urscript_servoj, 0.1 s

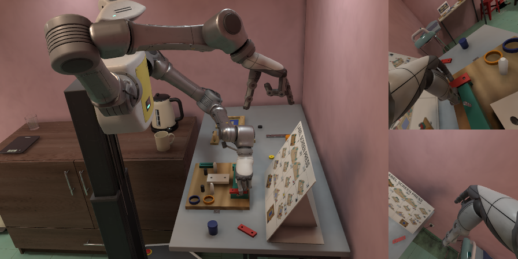R joints 2 128 10 123 103 -49 45, 535 -411 555, 0 0 -100, 100 0 0, 71, tips 9 -9 133, 16 110 135, 6 47 80, -11 43 71. L joints 44 18 -71 98 58 -55 -17, 468 -127 47, -2 -1 -100, 9 100 -2, 8, tips 17 -35 122, 18 -69 123, 7 -49 68, -11 -47 60. Torso joints 910. Base. Camera 399 -1259 922, -7 89 -45, 99 3 -11
servoj([0.0281, 2.2388, 0.1826, 2.1527, 1.7951, -0.8567, 0.7815]) # right
rq_move(81) # right
set_thumb([0.009, -0.009, 0.133]) # right
set_index([0.016, 0.110, 0.135]) # right
set_middle([0.006, 0.047, 0.080]) # right
set_ring([-0.011, 0.043, 0.071]) # right
servoj([0.7614, 0.3212, -1.2321, 1.7078, 1.0133, -0.9557, -0.3014]) # left
rq_move(235) # left
set_thumb([0.017, -0.035, 0.122]) # left
set_index([0.018, -0.069, 0.123]) # left
set_middle([0.007, -0.049, 0.068]) # left
set_ring([-0.011, -0.047, 0.060]) # left
set_torso([0.910])
set_base([0.000, 0.000, 0.0000])

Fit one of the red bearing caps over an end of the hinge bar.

rq_move(116) # right
set_thumb([0.010, 0.001, 0.134]) # right
set_index([0.016, 0.097, 0.135]) # right
set_middle([0.006, 0.047, 0.081]) # right
servoj([0.7630, 0.3212, -1.2310, 1.7085, 1.0148, -0.9569, -0.3009]) # left
rq_move(234) # left
set_thumb([0.017, -0.034, 0.122]) # left
set_index([0.018, -0.070, 0.124]) # left
set_middle([0.007, -0.048, 0.068]) # left
set_ring([-0.011, -0.046, 0.061]) # left
set_base([0.000, 0.000, -0.0002])
